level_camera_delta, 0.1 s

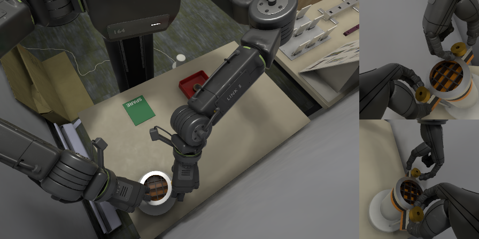R -62 555 46, -3 100 0, 96 3 -27, 30, tips 13 18 104, 20 60 105, 6 61 105, -8 33 52, -18 33 46. L 50 556 70, 0 100 1, 0 -1 100, 31, tips 13 -18 104, 20 -61 105, 6 -61 105, -8 -35 53, -18 -33 47. Base. Camera 722, 9 90 42, 99 -10 0

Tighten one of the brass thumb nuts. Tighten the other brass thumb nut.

R501499499501430497501t500500500i500501500m500500500r500500502l501499502 L499498498498430499501t500500500i500499500m500500500r500500502l501500501
